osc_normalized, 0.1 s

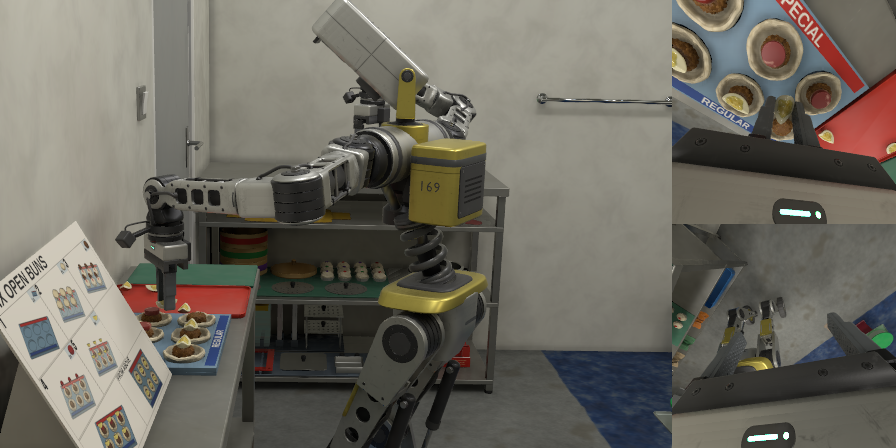R 276 -279 1134, 0 0 -100, -1 -100 0, 110. L 266 519 929, 0 0 -100, 88 -48 0, 24. Camera -813 1714 1429, 50 -84 -21, -86 -52 3

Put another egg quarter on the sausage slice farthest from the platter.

[0.000, 0.000, 0.000, 0.000, 0.000, 0.000, -1.00, -0.039, 0.100, 0.009, 0.001, 0.004, 0.213, 0.63]
